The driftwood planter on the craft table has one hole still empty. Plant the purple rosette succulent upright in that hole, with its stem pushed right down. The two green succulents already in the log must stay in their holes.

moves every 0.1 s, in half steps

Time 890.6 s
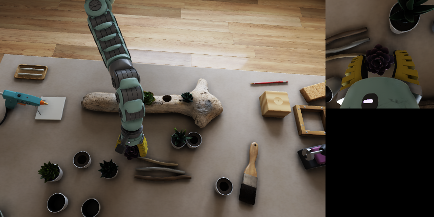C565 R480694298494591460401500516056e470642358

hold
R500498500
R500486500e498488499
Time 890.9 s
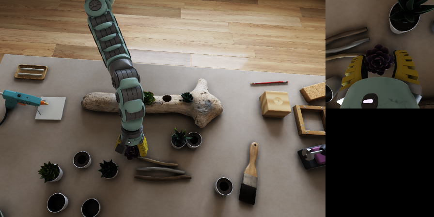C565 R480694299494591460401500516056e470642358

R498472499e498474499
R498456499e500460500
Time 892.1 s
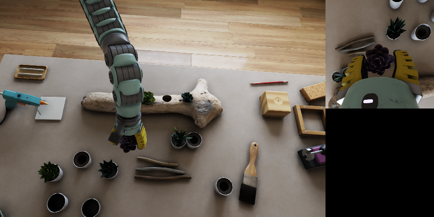C565 R480667298494591460401500516056e469617358

R500470500e501462498
R500486500
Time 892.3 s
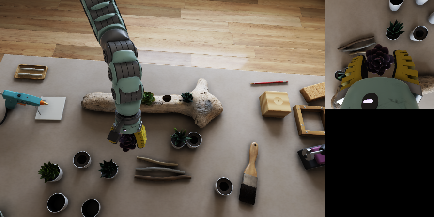C565 R480664298494591460401500516056e470613358

hold
hold
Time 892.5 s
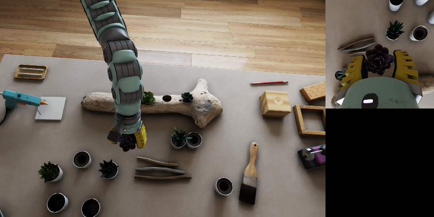C565 R480665298494591460401500516056e470612358

hold
hold
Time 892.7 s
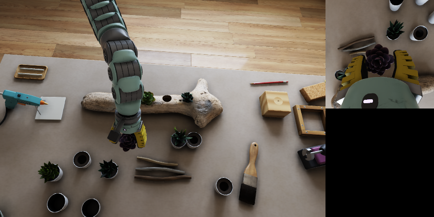C565 R480664298494591460401500516056e470612358

R505500508500490500500
R512502520500480500500
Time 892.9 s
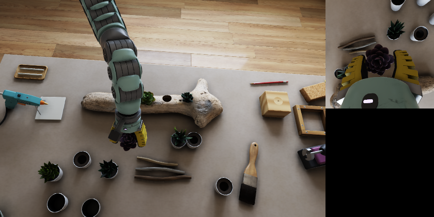C565 R481664299495591459401500512056e469613359

R518504532500472500500
R524506539502466501500
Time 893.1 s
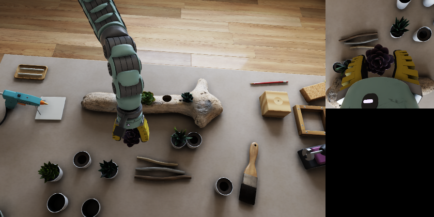C565 R483665303500591459400500501056e469616362

R525506542502462501500
R525504540500462500500
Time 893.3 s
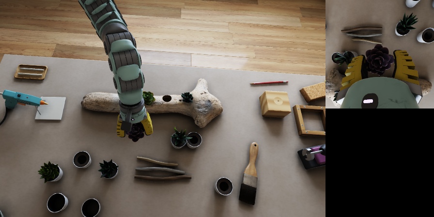C565 R486665307505591460401500487056e469619366

R525506540500462500500e512524537
R525502540500462500500e521524536
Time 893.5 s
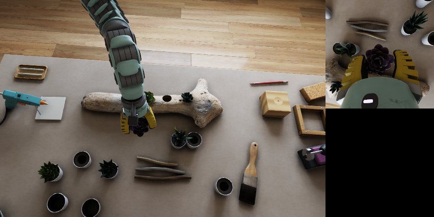C565 R488665311511591461404500474056e470622370

R525506540500462500500e524524537
R525506540500462500500e526522532
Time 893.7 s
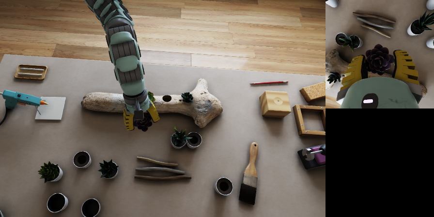C565 R491666315517591462408501461056e472624374

R525504540499462502500e529518526
R527506542501462503500e527516523
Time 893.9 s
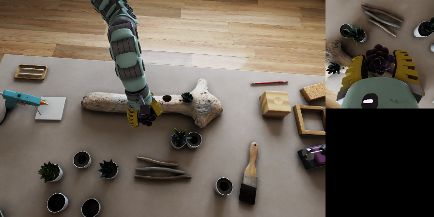C565 R494666320522591465414500448056e475626377

R527506540501462503500e524514522
R527506540500462500500e520514520
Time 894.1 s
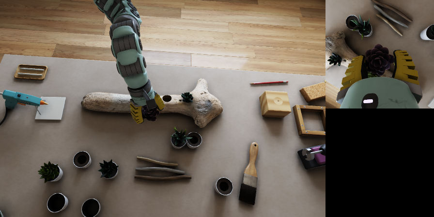C565 R496667324526591468422500437056e478628379

R527504540500460500500e516510519
R527504540501460503500
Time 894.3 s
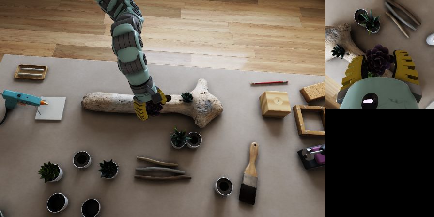C565 R499667328530591472432500427056e480629382

R529506541501460503500
R528504539500462500500
